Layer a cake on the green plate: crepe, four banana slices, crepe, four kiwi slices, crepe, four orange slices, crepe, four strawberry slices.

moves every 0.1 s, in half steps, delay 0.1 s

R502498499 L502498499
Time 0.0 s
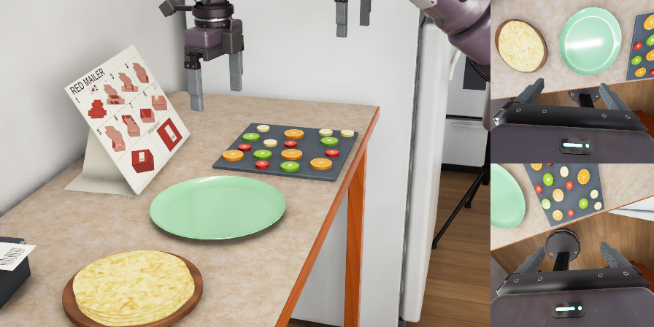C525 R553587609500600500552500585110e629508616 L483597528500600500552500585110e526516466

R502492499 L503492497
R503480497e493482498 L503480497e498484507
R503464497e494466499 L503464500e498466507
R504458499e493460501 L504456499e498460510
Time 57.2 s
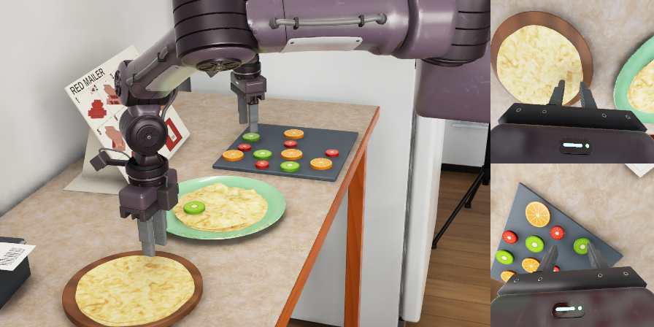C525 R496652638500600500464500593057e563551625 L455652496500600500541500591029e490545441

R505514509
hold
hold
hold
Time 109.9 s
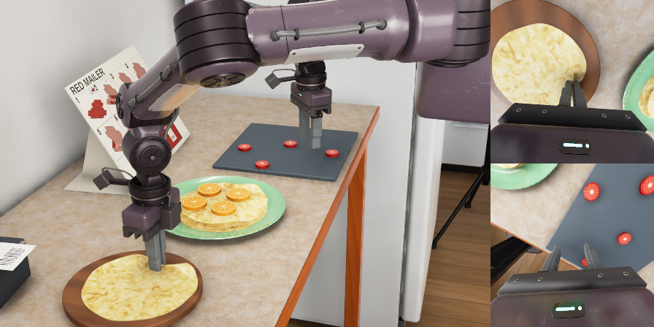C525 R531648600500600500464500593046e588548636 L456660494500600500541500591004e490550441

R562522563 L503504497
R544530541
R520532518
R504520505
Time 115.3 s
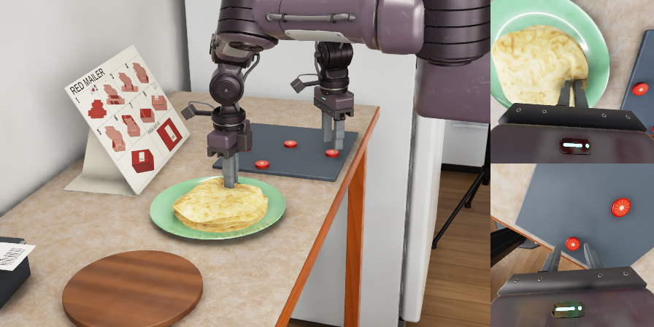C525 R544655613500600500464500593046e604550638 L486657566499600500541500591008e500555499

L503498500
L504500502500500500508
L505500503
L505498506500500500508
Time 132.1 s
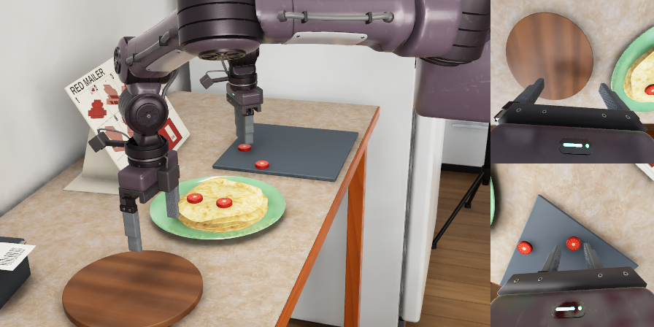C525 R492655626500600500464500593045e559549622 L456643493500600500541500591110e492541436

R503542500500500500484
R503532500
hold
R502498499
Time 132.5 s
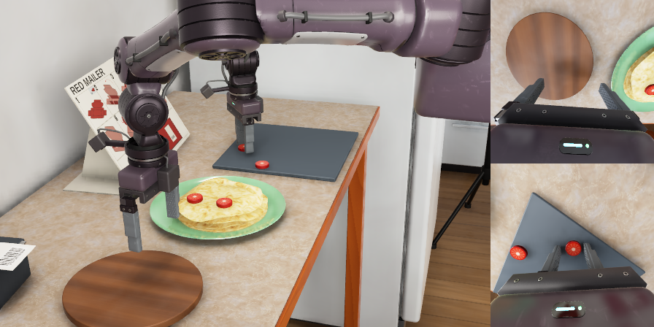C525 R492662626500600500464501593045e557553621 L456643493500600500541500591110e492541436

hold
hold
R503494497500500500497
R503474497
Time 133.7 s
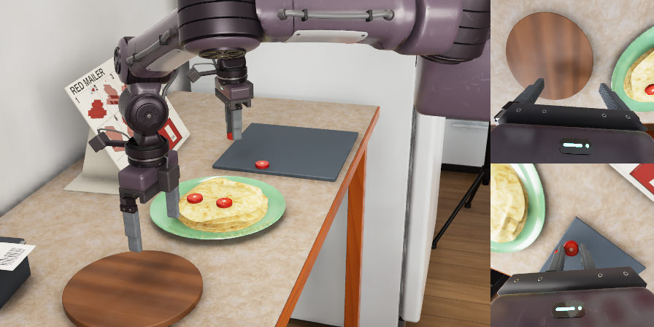C525 R486645603500600500464500593028e553544617 L456643493500600500541500591110e492540436

R475498401e454506447
R475502401
R475506401
R475518404
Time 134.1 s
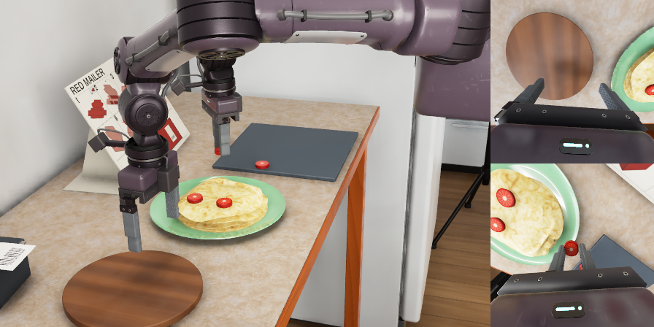C525 R480645581500600500464500593028e544546606 L456643493500600500541500591110e492540436

R478528414
R488538445
R497540477501500502518
R503526497
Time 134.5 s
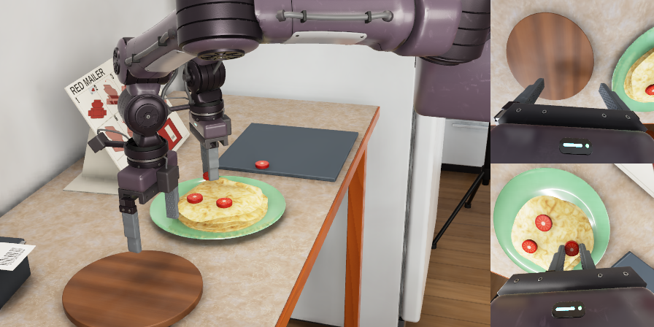C525 R475651562501600500464500593028e537552593 L456643493500600500541500591110e492540436

hold
R503498503498500501500
hold
hold
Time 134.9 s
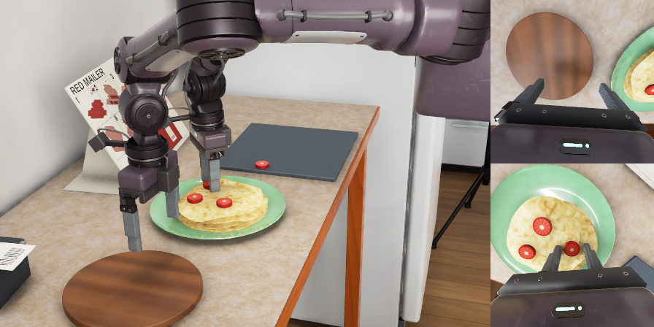C525 R475655562500600500464500593046e536554592 L456643493500600500541500591110e492540436

hold
hold
hold
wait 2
R505498503
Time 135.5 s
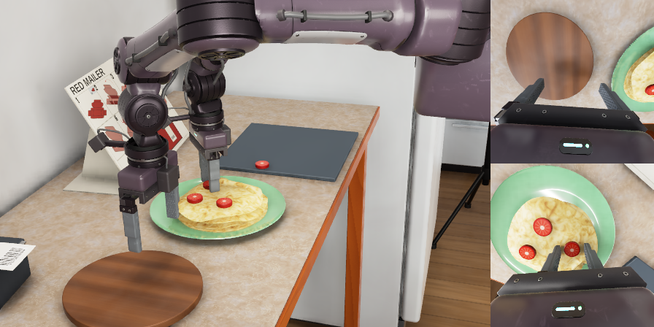C525 R475655562500600500464500593046e536554592 L456643493500600500541500591110e492540436

hold
hold
hold
R507474505
R514452514
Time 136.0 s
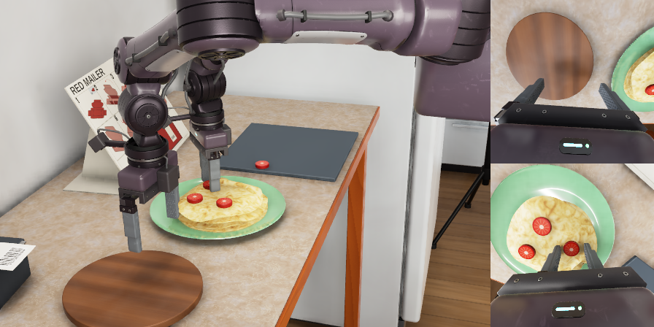C525 R475655562500600500464500593046e536554592 L456643493500600500541500591110e492540436

R534452542
R554466569
R564480584
R568492586e557486572
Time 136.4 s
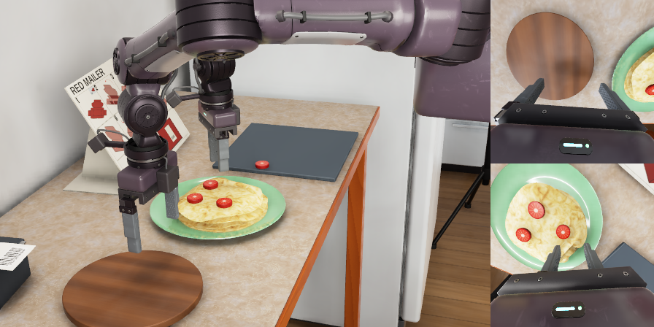C525 R481646571500600500464500593046e542548604 L456643493500600500541500591110e492540436

R567500585e559484565
R566506583
R562524578
R554538569
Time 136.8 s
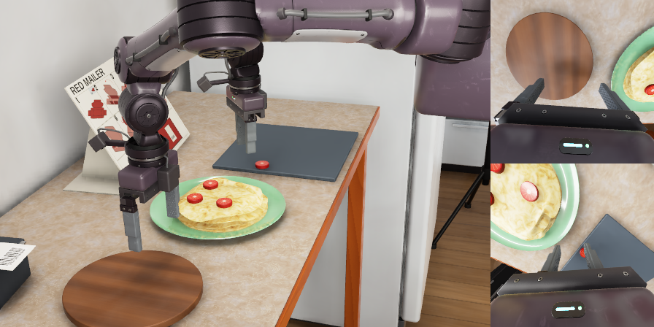C525 R496645590499600500464500593046e557545620 L456643493500600500541500591110e492540436

R534542542
R514538514
R501522502
hold
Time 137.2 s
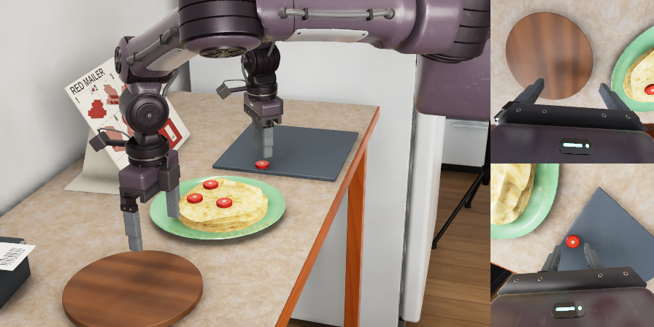C525 R503654600500600500464500593046e563549625 L456643493500600500541500591110e492540436

hold
hold
hold
hold
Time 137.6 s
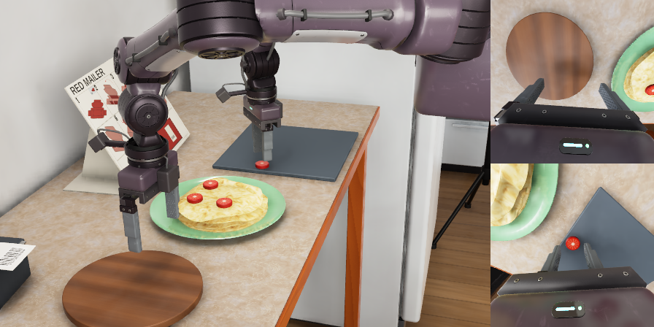C525 R503655600500600500464500593046e563549625 L456643493500600500541500591110e492540436

R502498499
R500498497
hold
hold
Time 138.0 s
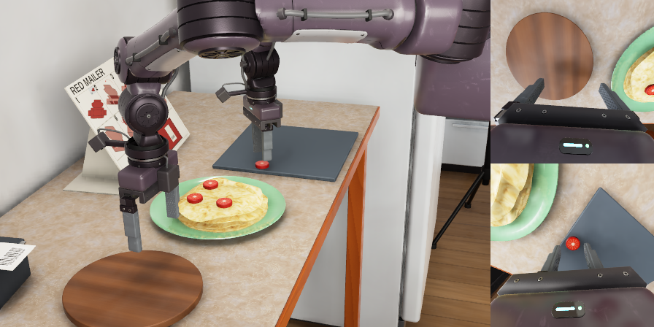C525 R503655600500600500464500593046e563549625 L456643493500600500541500591110e492540436

hold
R503524500
R503546500500500500484
R504534499
R502508499
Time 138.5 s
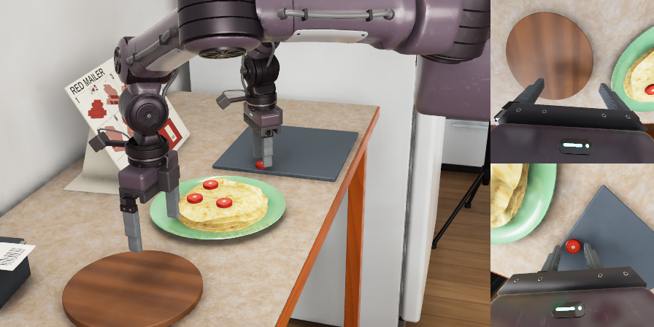C525 R503660600500600500464500593046e562552624 L456643493500600500541500591110e492540436

hold
hold
R503498500500500500497
hold
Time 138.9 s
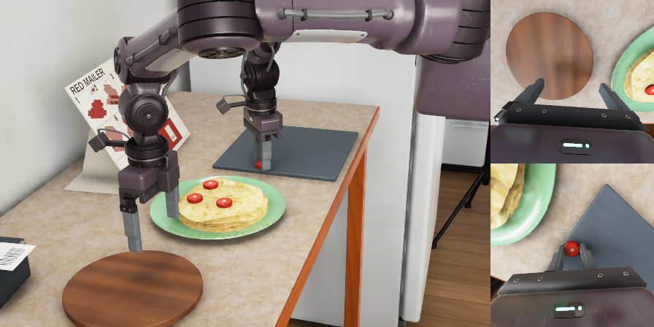C525 R503662600500600500464500593030e562553624 L456643493500600500541500591110e492540436

hold
R503494500
R503474497
R501450494
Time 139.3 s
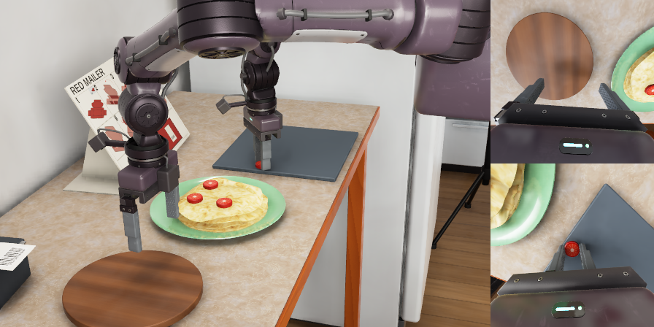C525 R503661600500600500464500593028e562553624 L456643493500600500541500591110e492540436

R497436477
R489434455
R482450434
R478472420
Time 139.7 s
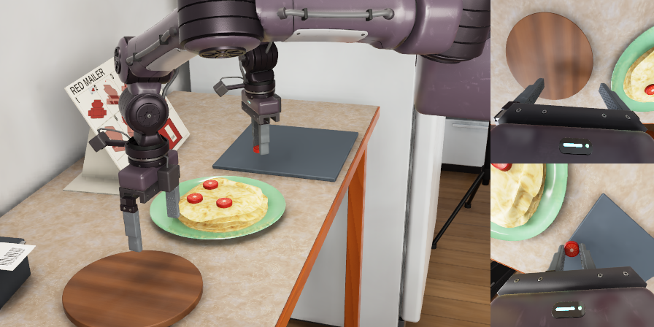C525 R501649595500600500464500593028e562548624 L456643493500600500541500591110e492540436

R476486414
R476494414e446500451
R476500414
R476504414
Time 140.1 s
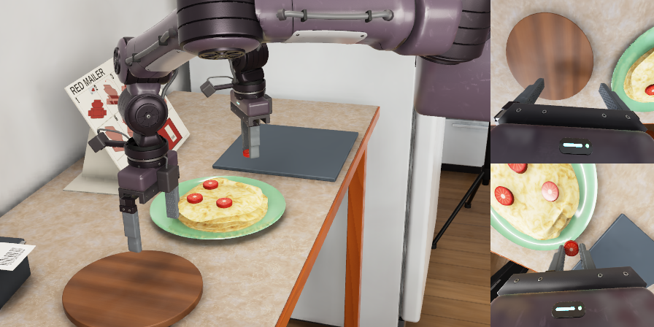C525 R496645576500600500464500593028e552547616 L456643493500600500541500591110e492541436

R478516417
R481530427
R489540455
R496542483501500502518
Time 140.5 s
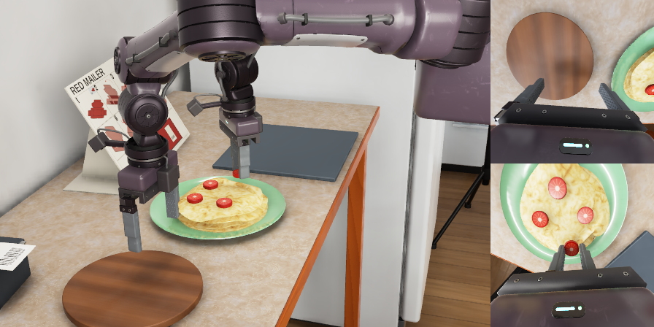C525 R491649558501600500464500593028e542551603 L456643493500600500541500591110e492541436

R502526499
R504508502498500501500
hold
hold
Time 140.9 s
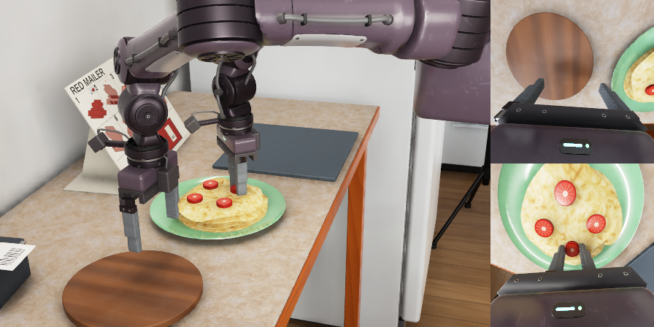C525 R490655555500600500464500593028e540555600 L456643493500600500541500591110e492541436

hold
hold
hold
hold
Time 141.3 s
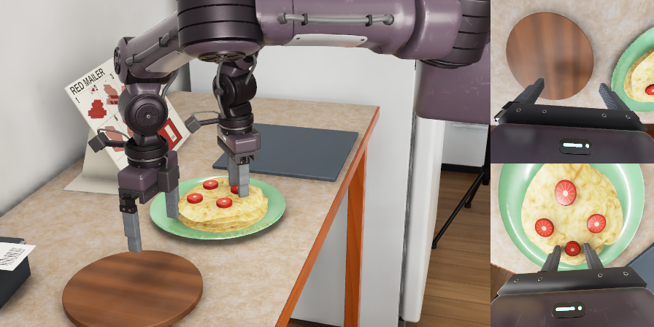C525 R490655555500600500464500593046e540555600 L456643493500600500541500591110e492541436

hold
hold
R504498502
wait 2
R503474503e496482498
R504446507500500500540
R511432522500500500540e512452521
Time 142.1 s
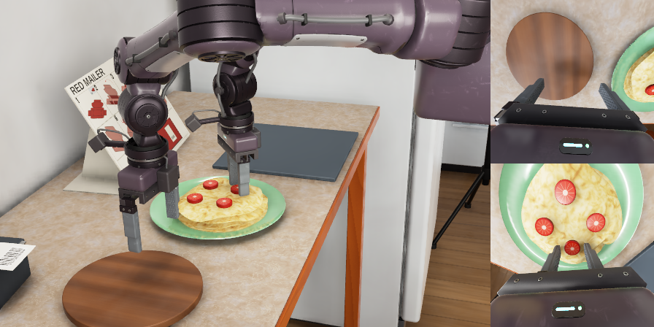C525 R490653556500600500464500593046e541553601 L456643493500600500541500591110e492541436

R517432543500500500540e521444529
R523448566500500500540e533452540
R529470582500500500540
R531486591499500498540
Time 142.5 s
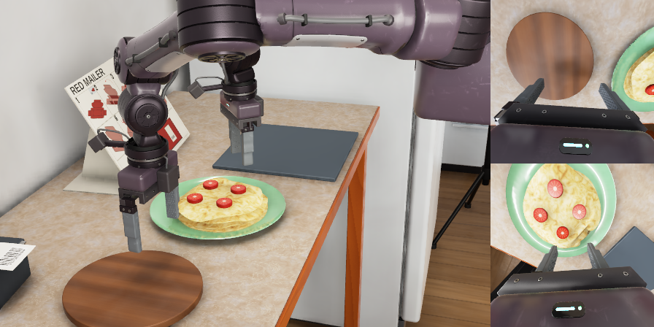C525 R492639565500600500464499593066e546542608 L456643493500600500541500591110e492541436

R530492592499500498530
R530496590
R530498590
R530498590e545492533
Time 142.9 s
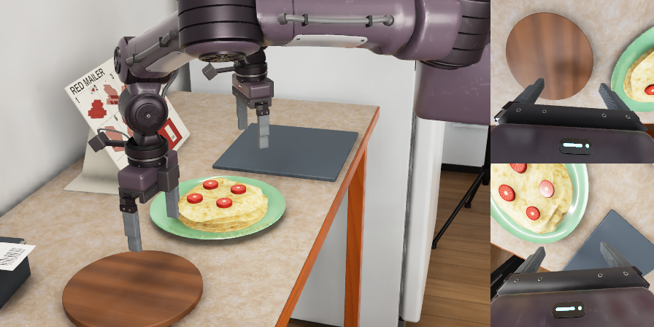C525 R498637585500600500464501593110e558540620 L456643493500600500541500591110e492541436

R528500584
R518500550
R508500516
hold
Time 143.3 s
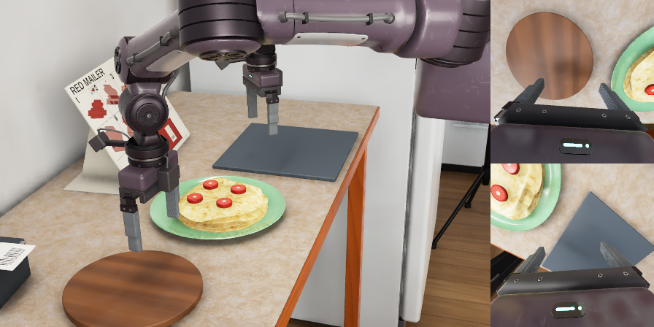C525 R503637602500600499464501593110e567539627 L456643493500600500541500591110e492541436

hold
hold
hold
R502498499
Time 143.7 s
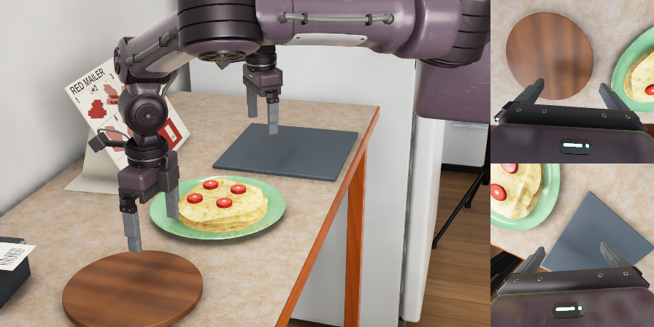C525 R503637602500600500464500593110e567539627 L456643493500600500541500591110e492541436

R500498497
hold
hold
hold
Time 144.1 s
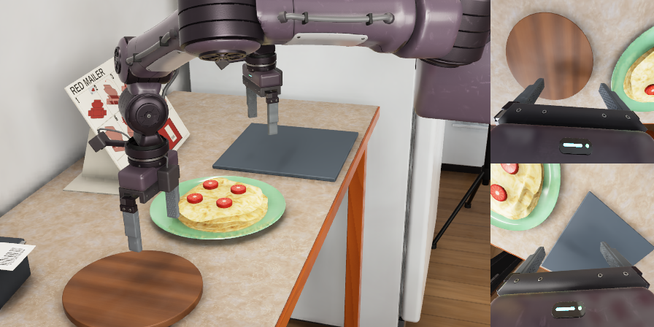C525 R503637601500600500464500593110e567539627 L456643493500600500541500591110e492541436

hold
hold
hold
hold
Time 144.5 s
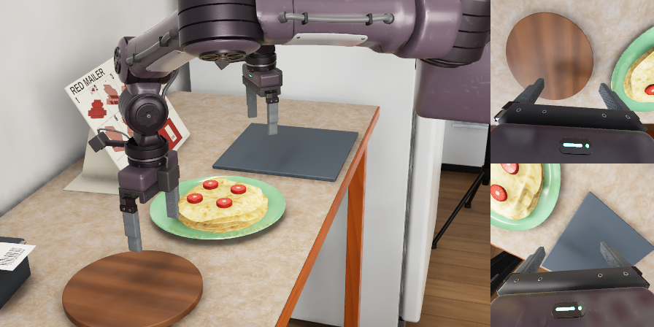C525 R503637601500600500464500593110e567539627 L456643493500600500541500591110e492541436

hold
hold
hold
hold
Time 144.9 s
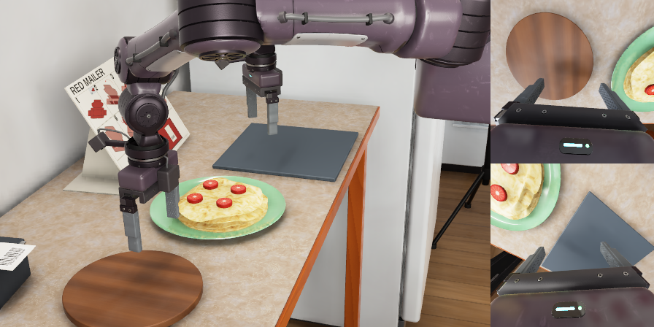C525 R503637601500600500464500593110e567539627 L456643493500600500541500591110e492541436

done
